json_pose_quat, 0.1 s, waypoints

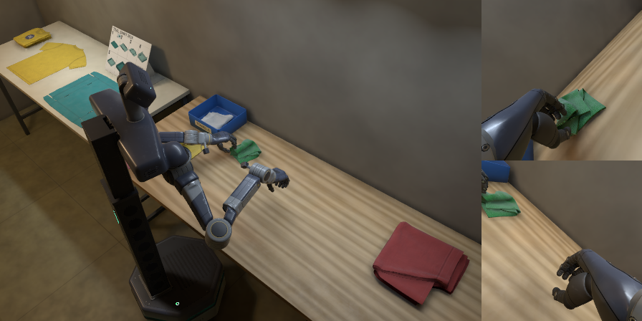R 466 -309 938, 5 2 -100, 94 34 5, 23, tips 15 28 124, 21 66 125, 4 66 126, -13 66 122, -27 68 110. L 484 104 849, 43 -8 -90, -88 17 -44, 23, tips 15 -28 124, 21 -66 126, 4 -66 125, -12 -66 122, -28 -68 109. Base. Camera -253 -1320 2305, 35 63 -69, 84 -53 -6
{"right": {"position": [0.466, -0.309, 0.938], "rotation": [0.016, 0.572, 0.820, 0.021], "gripper": 0.023, "thumb": [0.015, 0.028, 0.124], "index": [0.021, 0.066, 0.125], "middle": [0.004, 0.066, 0.126], "ring": [-0.013, 0.066, 0.122], "little": [-0.027, 0.068, 0.110]}, "left": {"position": [0.484, 0.104, 0.849], "rotation": [0.144, -0.621, 0.750, -0.175], "gripper": 0.023, "thumb": [0.015, -0.028, 0.124], "index": [0.021, -0.066, 0.126], "middle": [0.004, -0.066, 0.125], "ring": [-0.012, -0.066, 0.122], "little": [-0.028, -0.068, 0.109]}, "base": [0.000, 0.000, 0.000]}

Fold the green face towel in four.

{"right": {"rotation": [0.013, 0.569, 0.822, 0.019], "gripper": 0.024, "thumb": [0.015, 0.027, 0.125], "index": [0.021, 0.067, 0.125], "middle": [0.004, 0.067, 0.126], "ring": [-0.013, 0.066, 0.121], "little": [-0.027, 0.069, 0.110]}, "left": {"position": [0.486, 0.099, 0.844], "rotation": [0.154, -0.625, 0.743, -0.186], "index": [0.021, -0.066, 0.125], "ring": [-0.012, -0.067, 0.122]}}
